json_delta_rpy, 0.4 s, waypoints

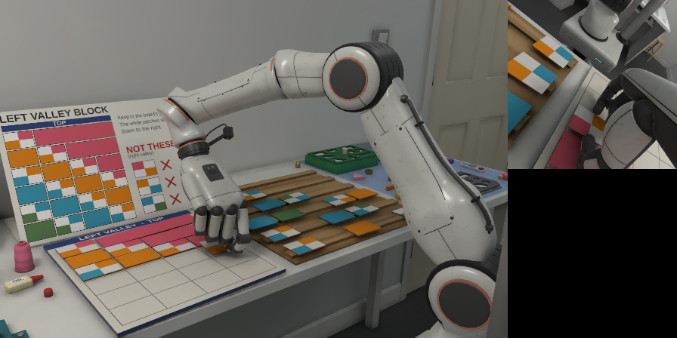R 537 127 15, 8 0 -100, -100 0 -8, 26, tips 23 33 155, 24 97 157, 9 64 92, -14 60 82, -31 59 74. Base. Camera -243 666 479, 75 -60 -30, -62 -78 2

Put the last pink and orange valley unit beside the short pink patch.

{"arm": {"position": {"x": 0.5, "y": -0.2, "z": -3.1}, "rotation": {"roll": -0.2, "pitch": -0.6, "yaw": -0.2}, "grip": 0.20, "thumb": {"thumb_x": 0.0, "thumb_y": -1.2, "thumb_z": 0.0}, "index": {"index_x": 0.0, "index_y": 1.3, "index_z": -0.1}, "middle": {"middle_x": 0.0, "middle_y": -0.7, "middle_z": 0.3}, "ring": {"ring_x": 0.0, "ring_y": -0.4, "ring_z": -0.6}, "little": {"little_x": 0.8, "little_y": -0.5, "little_z": 0.3}}, "base": {"forward": 0.0, "left": 0.1, "turn_left": 0.0}}
